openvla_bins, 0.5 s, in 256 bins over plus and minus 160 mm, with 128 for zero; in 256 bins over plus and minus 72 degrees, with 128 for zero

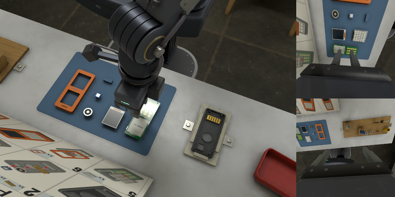R -321 -259 499, -3 50 87, -91 -36 18, 110. L -20 16 603, -3 50 87, 39 -79 46, 27. Camera 1386, 3 -50 -87

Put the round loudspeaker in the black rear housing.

128 128 128 128 128 128 255 49 126 133 128 128 128 63
